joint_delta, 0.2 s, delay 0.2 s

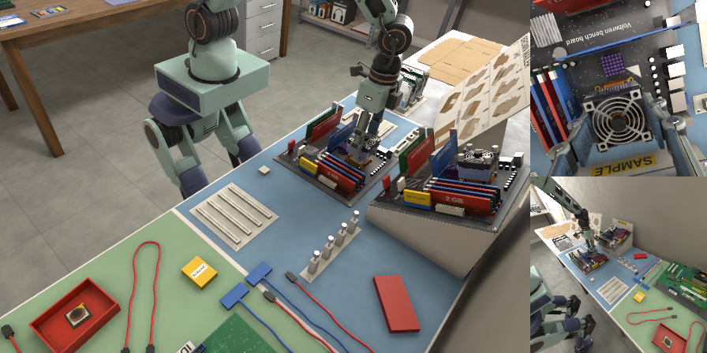R joints -2 29 15 109 -11 43 23, 480 111 76, 0 0 -100, 0 100 0, 56. Torso joints 312. Base. Camera 771 -612 630, -47 55 -69, 73 68 5

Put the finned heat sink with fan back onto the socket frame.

R502514502504490482508491 B500500500
